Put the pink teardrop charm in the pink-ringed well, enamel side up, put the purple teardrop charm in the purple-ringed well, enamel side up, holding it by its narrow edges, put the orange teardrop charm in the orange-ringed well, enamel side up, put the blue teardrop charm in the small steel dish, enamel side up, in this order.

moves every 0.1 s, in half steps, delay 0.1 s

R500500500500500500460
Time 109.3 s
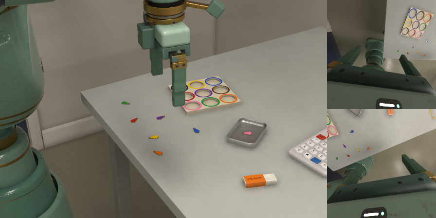C531 R498615455501600500531500405110e438550415 L481602569501600500531500405110e443543632

R509512507500502500460
R525530520500508500460
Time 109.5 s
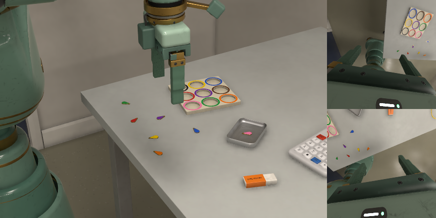C531 R499616456500600500531500405070e439551415 L481602569501600500531500405110e444543632

R538542530500510500460
R544546534500510500460e562520520
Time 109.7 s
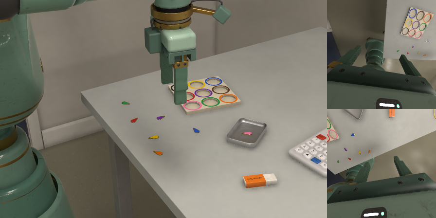C531 R503621459500600500527500404037e446555416 L481602569501600500531500405110e444543632

R545544536500510500485 L498498501
R549546543501512497500
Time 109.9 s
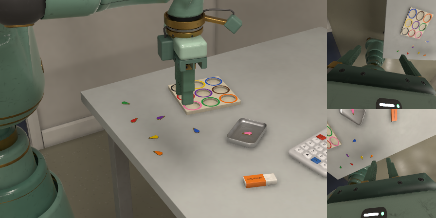C531 R508626463499600499523500403022e453553420 L481602569501600500531500405110e444543632

R561554551501516497500
R570560556501518497500
